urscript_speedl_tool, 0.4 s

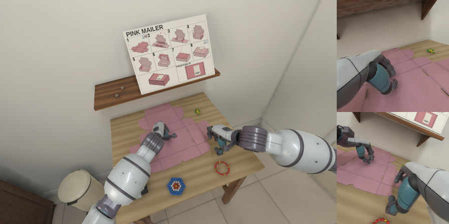R 155 690 423, -23 97 2, -25 -8 97, 30, tips 24 23 133, 25 93 135, 9 54 93. L -84 749 545, 30 91 27, 33 17 -93, 19, tips 25 -43 150, 30 -82 154, 6 -83 152. Base. Camera 1551, -8 71 70, 99 11 0

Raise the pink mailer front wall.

speedl(in_tool([0.157, 0.018, 0.018, -0.04, -0.10, -0.13]), a=5) # right
rq_move(191) # right
set_thumb([0.000, 0.000, 0.000]) # right
set_index([0.000, 0.000, 0.000]) # right
set_middle([0.000, 0.000, 0.000]) # right
speedl(in_tool([0.000, 0.000, 0.000, 0.00, 0.00, 0.00]), a=5) # left
rq_move(190) # left
set_thumb([0.000, 0.000, 0.000]) # left
set_index([0.000, 0.000, 0.000]) # left
set_middle([0.000, 0.000, 0.000]) # left
set_base([0.000, 0.000, 0.000])
